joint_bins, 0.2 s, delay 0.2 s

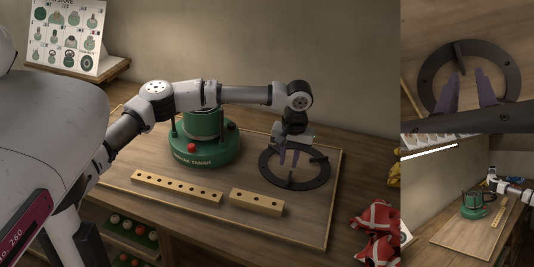R joints 15 97 93 69 82 91 105, 648 -478 83, 0 2 -100, 16 99 2, 24. Torso joints 561. Base. Camera -163 -446 779, 77 22 -60, 23 -97 -5

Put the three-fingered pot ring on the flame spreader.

128 127 129 128 129 127 128 56 128 128 128 128
